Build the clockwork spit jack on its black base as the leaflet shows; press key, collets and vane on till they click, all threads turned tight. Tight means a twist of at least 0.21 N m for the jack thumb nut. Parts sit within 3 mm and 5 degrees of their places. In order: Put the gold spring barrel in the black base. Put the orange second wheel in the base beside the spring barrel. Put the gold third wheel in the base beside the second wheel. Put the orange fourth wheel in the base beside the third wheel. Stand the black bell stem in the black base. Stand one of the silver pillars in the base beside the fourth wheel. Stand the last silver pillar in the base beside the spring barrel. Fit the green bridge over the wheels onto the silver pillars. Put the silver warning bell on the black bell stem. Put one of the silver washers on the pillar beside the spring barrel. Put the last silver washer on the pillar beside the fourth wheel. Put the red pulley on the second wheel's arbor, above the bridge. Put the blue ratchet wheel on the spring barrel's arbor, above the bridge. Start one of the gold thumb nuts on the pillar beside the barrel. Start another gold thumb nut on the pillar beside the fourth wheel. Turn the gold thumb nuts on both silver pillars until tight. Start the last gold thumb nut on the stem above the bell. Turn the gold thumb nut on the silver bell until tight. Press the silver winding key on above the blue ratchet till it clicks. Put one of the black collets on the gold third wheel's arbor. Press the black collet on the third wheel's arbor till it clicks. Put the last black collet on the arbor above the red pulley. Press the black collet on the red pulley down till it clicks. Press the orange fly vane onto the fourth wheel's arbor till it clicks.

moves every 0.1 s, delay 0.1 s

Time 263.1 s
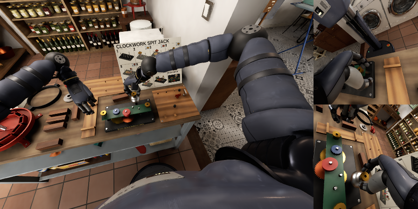C555 R473615348501600500406501535030t515524624i524569626m506570625r491539563l478539558e571541331 L420613323501600500440501580034t515478624i523429626m506429625r490460566l478460559e384563272

R500500501500470500500r500501501l501500501e503532502
R501500500500467500500r500501501e500546501
R501500500500461501500r500501501e491548500
R500501500500457501500r500501501e478540500
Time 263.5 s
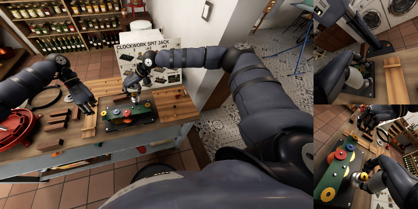C555 R473616348500600500401500488030t515524624i524569626m506570625r490540565l479539559e571553331 L420614323500600500440501580034t515478624i523429626m506429625r490460566l478460559e384563272

R499500500500452500500r500500501
R499500499501447500500t500504500i500496500m500497500
R500500500501445500500t500505500i500494500m500495500e444498500
R500500500501447500500t500505500
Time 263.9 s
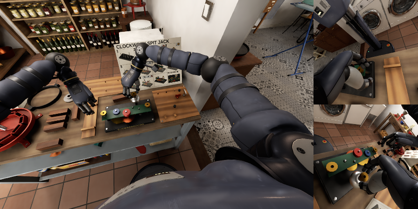C555 R473615348499600500434499425028t515525625i524568626m506568625r490540566l479539559e557564332 L420613323500600500440500580034t515478624i523429626m506429625r490460566l478460559e384563272

R499499500500465500500t500499500i500496500m500495500
Rt500506498i499497499m500499499
R501499500t499514496i499495498m500497498r500500498l500500498
Rt500518495i499495498m500497498r500500497
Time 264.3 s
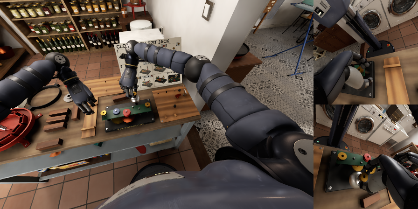C555 R473615348499600499470498405023t516526625i524564626m506565625r490540566l479539559e541563331 L420613323501600500440501580034t515478624i523429626m506429625r490460566l478460559e384563272

R500500500501502499500t500513497l501500497
R500500499501520499500r500500497
R500499499501541499500r500500497l501501498e546503505
R501499500500552500500t501513497i499494499m499496499l500500498
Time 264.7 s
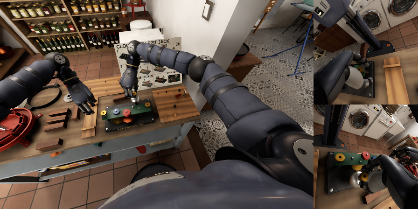C555 R473615349501600500443501418022t515528624i524564625m507565624r491540562l479539556e551564332 L420613323501600500440501580034t515478624i523429626m506429625r490460566l478460559e384563272

R501499500500554501500t502514497r500500497l500500498e555496500
R500499500500550501500t503515496i499493498m500494498l500500498
R499499499500544500500t503516495i498491497r500501497l500500498e534480498
R500500500500541500500m500493497l500501498
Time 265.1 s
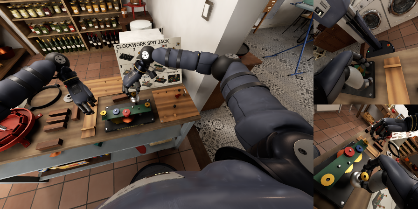C555 R473615349500600500405500470021t514529624i524564625m506565625r491540559l479540554e567562331 L420613323501600500440501580034t515478624i523429626m506429625r490460566l478460559e384563272

R500500500500538500500
R500500499500536500500r499501499l500501499
R500500499500536500500e504495499 Le500501500
R500500500500537500500
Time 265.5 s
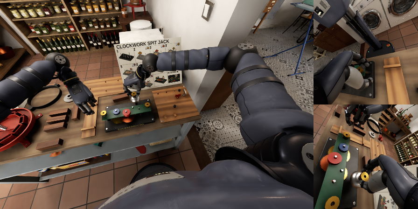C555 R473616348500600501405500531021t514529624i524564625m506565624r490541557l479541552e574553331 L420613323501600500440501580034t515478624i523429626m506429625r490460566l478460559e384563272

R500500500500539500500m500493498r500501499l500501499
R500500500500542500500
R500500500500548500500
R500500500500554500500t504516496r500502499
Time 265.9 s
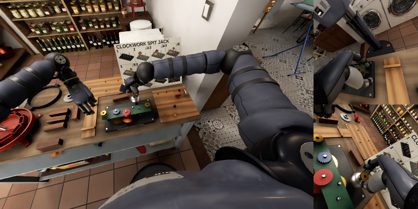C555 R473616348500600500434500575021t514529624i524564625m506565625r490542556l478542551e571555331 L420613323501600500440501580034t515478624i523429626m506429625r490460566l478460559e384563272

R500500500500556499500e455506503
R500500500499556499500
R500500500499555499500
R500500500499555499500e449499494
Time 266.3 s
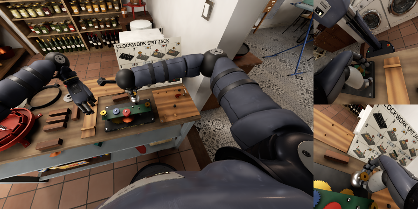C555 R473615349499600500509500600021t515529624i524564625m506565625r490543556l478542551e554559333 L420613323500600500440501580034t515478624i523429626m506429625r490460566l478460559e384563272

R501501499499556498500e448480492
R501500499500548498500t502510498i499495499m500496499e458474492
R500500499500527499500t500502500i500499500m500499500e476481495
R500499500500500500500t499499500i500501500m500501500e495483499
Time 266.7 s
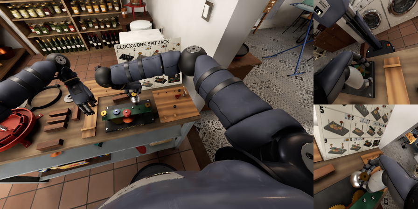C555 R473615349500600501572500569021t515528625i524565625m506565625r490543556l478542551e534553330 L420613323501600500440501580034t515478624i523429626m506429625r490460566l478460559e384562272

R501500500499472500500t500497500i500502500m500502500e515480504
R501500500499453500500t500496500i500503500m500504500e533488508
R501500499500446500500i500503500
R500499500500445500500m500501500
